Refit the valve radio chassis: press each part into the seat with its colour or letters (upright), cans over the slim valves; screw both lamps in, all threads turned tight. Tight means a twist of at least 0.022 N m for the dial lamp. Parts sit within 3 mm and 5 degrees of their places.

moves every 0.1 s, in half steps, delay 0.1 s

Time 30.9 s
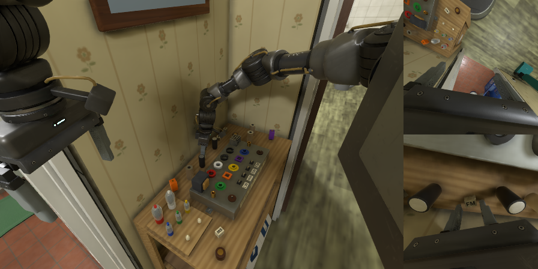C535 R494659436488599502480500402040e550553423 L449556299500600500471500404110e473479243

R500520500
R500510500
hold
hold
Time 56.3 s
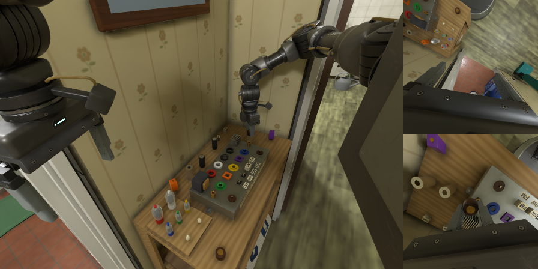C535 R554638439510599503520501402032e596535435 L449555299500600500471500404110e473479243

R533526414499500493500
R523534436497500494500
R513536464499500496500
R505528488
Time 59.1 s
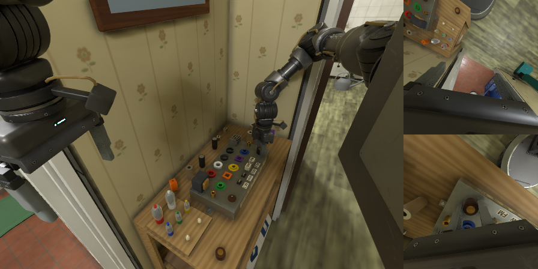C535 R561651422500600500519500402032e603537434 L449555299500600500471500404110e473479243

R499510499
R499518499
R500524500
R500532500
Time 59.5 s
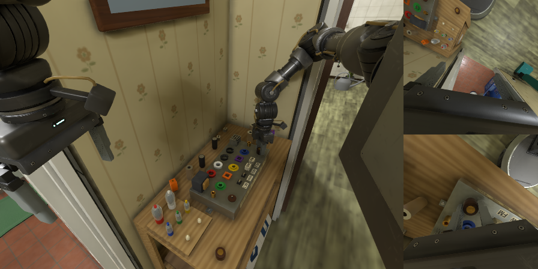C535 R561651422500600501519501402032e603537434 L449555299500600500471500404110e473479243

hold
R500530500
R499526499
hold
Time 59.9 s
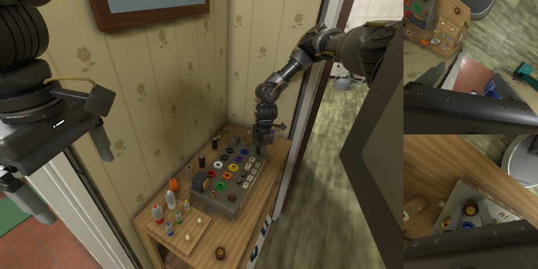C535 R561652422500600500519501402032e602538434 L449556299500600500471500404110e473479242

R499520499
R499508499
R499498499
R499494499
hold
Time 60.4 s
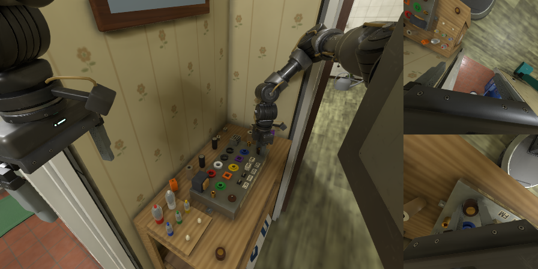C535 R561652422500600500519500402032e603538434 L449556299500600500471500404110e473479242

hold
hold
R499496499500500500510
hold
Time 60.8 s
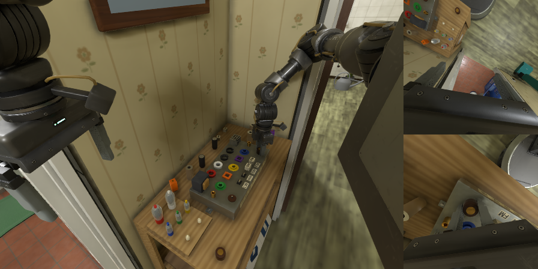C535 R561652422500600500519500402032e602538434 L449555300500600500471500404110e473479243

hold
R501500499
hold
hold
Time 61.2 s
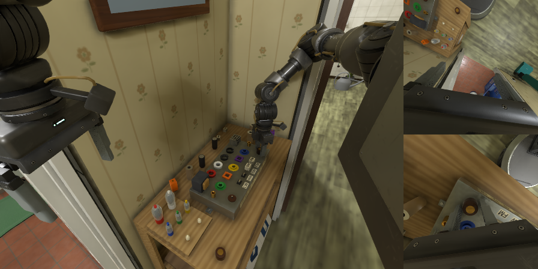C535 R561652422500600500519500402042e603537434 L449555299500600500471500404110e473479243

hold
R500500500
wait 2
R500476500
R499456496500498500500
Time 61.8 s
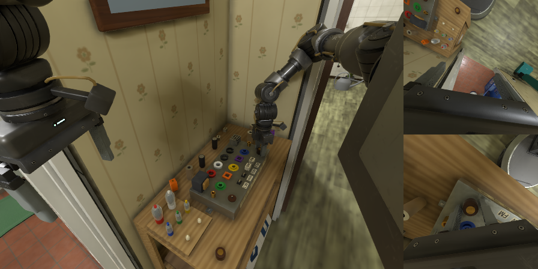C535 R561652422500600500519500402042e602537434 L449555299500600500471500404110e473479243

R492446483500490500500
R481452464500482500506
R466468439500476500500
R455484417499470499500e436516506
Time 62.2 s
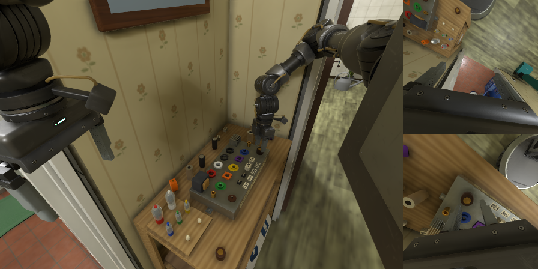C535 R560642419499600500525501403047e605534434 L449555299500600500471500404110e473479243

R448498409499468499500
R445504409500468500500
R451510407501468499500
R450510405500468500500
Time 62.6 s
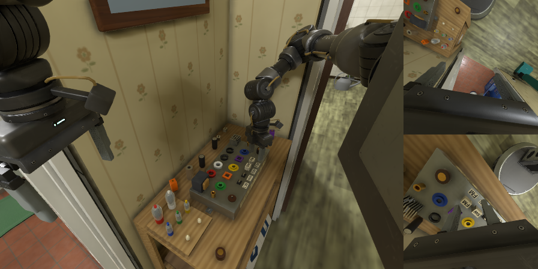C535 R551641404500600500543500410048e590539435 L449555299500600500471500404110e473479243

R450510405500468500500e381538478
R450510408500468500500
R450510408500468500500
R450512408499470499500
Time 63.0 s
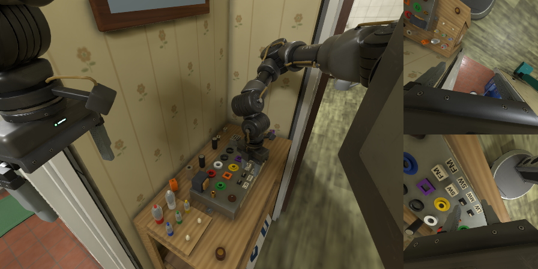C535 R539643382500600500565501424048e565547430 L449555299500600500471500404110e473479243

R451512407499470499500
R451510407500468500500e381518430
R451510407500468500500e381504421
R450510408500468500500e393506414
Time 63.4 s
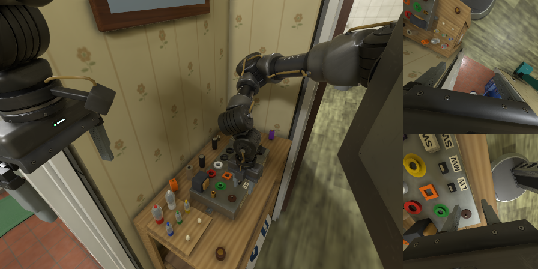C535 R529646362500600500581500441048e541554417 L449556300500600500471500404110e473479243

R450510408500468500500e403502410
R451510410500468500500e409496404
R450510408500468500500e420498405
R451512410500470500500e437508409
